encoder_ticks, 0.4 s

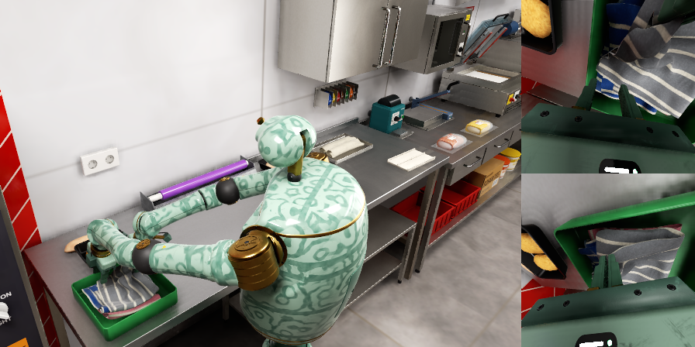R joints 67 -3 -83 52 77 -83 17, 556 37 81, 30 5 -95, -88 40 -25, 4. L joints 73 4 -83 31 -132 75 75, 641 121 85, 26 -3 -97, -88 40 -25, 40. Torso joints 522. Base. Camera -271 948 1105, 33 -81 -48, -92 -39 3
2816,2008,1106,2644,2918,1100,2236,4,2877,2089,1104,2400,549,2898,2906,40,522,0,0,2048

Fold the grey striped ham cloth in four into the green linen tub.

2816,2008,1106,2644,2918,1100,2236,5,2903,2138,1091,2499,539,2944,2937,40,522,0,0,2048
